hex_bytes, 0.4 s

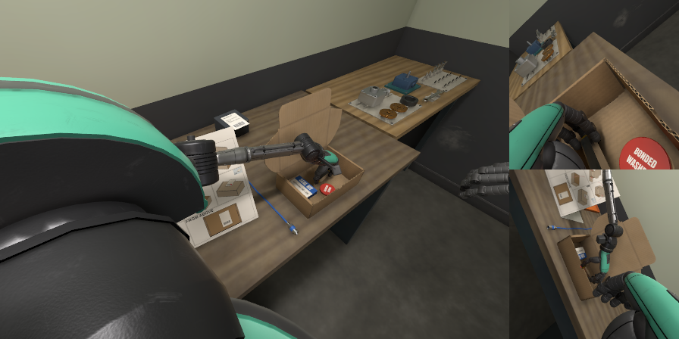R 488 366 256, 10 94 32, -87 -8 48, 88, tips 15 -4 124, 21 98 126, 4 98 125, -12 99 122, -28 99 105. L 252 590 533, 5 100 4, -82 7 -57, 56, tips 15 -10 124, 21 -72 125, 3 -89 126, -12 -78 122, -27 -76 109. Base. Head 46 46. Camera 614, 0 72 69, 100 1 0

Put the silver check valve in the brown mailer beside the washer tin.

80080080080080080014A8008008008008008008008008008008008008008008007FF80180780080080058680386D80180E7B98017F87988077FF7BD8018017B7800800800800800800
